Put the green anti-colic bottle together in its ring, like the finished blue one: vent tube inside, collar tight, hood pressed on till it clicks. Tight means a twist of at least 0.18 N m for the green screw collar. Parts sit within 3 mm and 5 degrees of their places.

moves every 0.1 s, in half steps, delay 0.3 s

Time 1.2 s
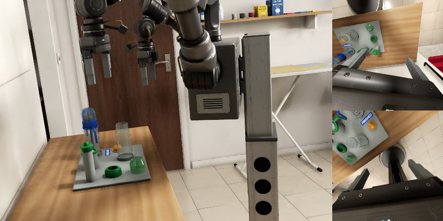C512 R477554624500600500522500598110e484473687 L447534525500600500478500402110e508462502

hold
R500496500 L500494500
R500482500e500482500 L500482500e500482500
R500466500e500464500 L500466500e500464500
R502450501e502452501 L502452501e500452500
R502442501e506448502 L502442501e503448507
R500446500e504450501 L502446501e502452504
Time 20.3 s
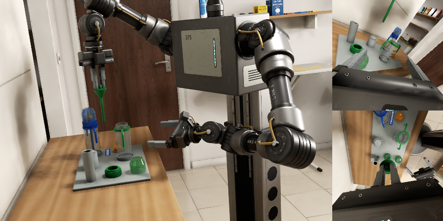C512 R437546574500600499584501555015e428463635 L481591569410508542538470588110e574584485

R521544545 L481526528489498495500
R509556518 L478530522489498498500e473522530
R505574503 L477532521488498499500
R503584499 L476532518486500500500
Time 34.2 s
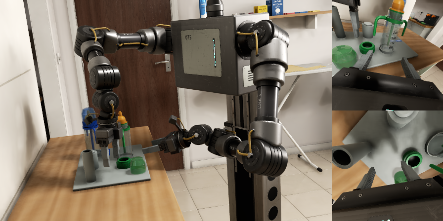C512 R442610554498600501527500596073e426507602 L471609585409526533534500594080e562597505

R512494522510538514500e523494472
R514498522511538512500e532482466
R514498522511538512500e531486468
R514500522511538512500e535488466
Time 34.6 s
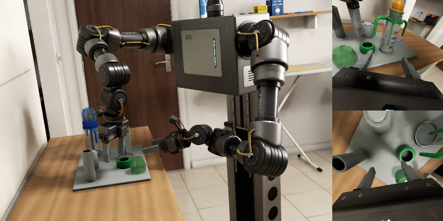C512 R444607558488599508551500586073e429506598 L472609585409526533534500594080e562597505

R514500522514538512500e534490467
R513502523515538510500e529502471
R516506523515538510500e524516475
R514510522513538509500e527514474
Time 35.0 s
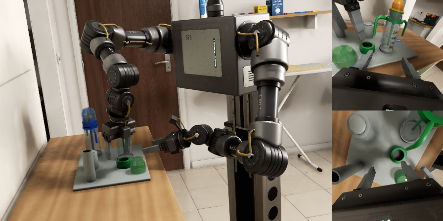C512 R447606563482596520574500567073e435503591 L472609585409526533534500594080e562598505

R512512518514536507500e526508476
R509512511513532506500e524512478
R506508506508520503500
hold
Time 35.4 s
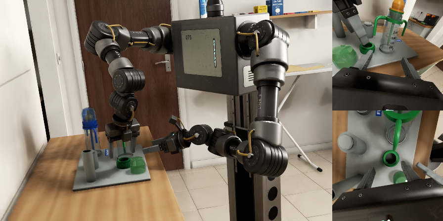C512 R449608567483592534589500545073e441505586 L472609585409526533534500594080e562598505

hold
R500502500
hold
hold
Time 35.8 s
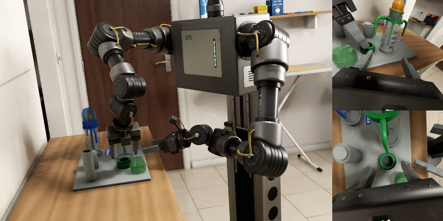C512 R451609568487590542595500530073e444507583 L472609585409526533534500594080e562598505

hold
R498508506
R498516511
R497526515
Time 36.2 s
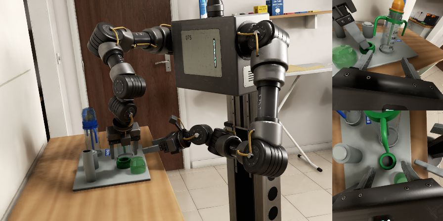C512 R451609568487590542595500531073e444507583 L472609585409526533534500594080e562598505

R494530516
R495534518
R495534518500500500494
R496530517
